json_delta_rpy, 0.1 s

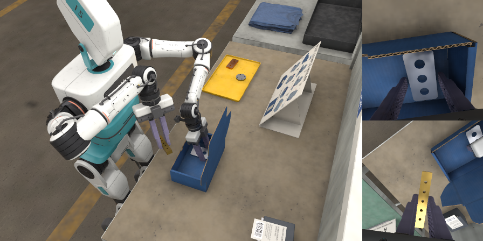R 406 -148 321, 27 -21 -94, 64 77 1, 19. L 464 80 19, 26 1 -97, -5 100 0, 66. Base. Camera 822 -729 1187, -34 59 -73, 90 43 -7

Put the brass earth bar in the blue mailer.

{"right": {"grip": 0.01}, "left": {"position": {"x": 0.0, "y": 0.1, "z": 8.3}}}
